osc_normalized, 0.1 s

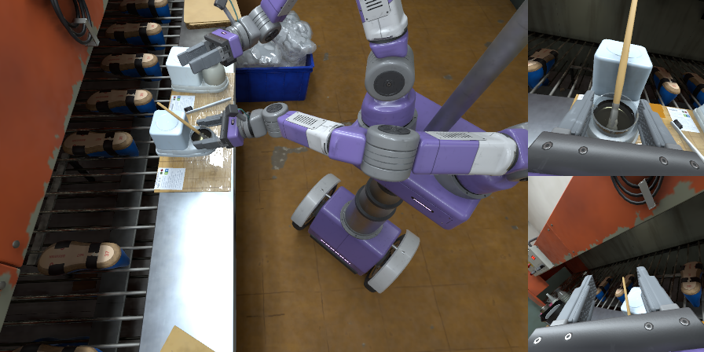R 359 -532 329, 98 -18 -2, -18 -92 -36, 62. L 414 -479 147, 63 -72 -31, -75 -66 0, 63. Camera 669 -14 838, -35 -31 -88, -67 74 1

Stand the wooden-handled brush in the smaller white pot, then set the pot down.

[-0.002, -0.006, 0.003, 0.000, 0.000, 0.000, -0.99, -0.055, -0.046, -0.077, 0.000, 0.000, 0.000, -0.14]
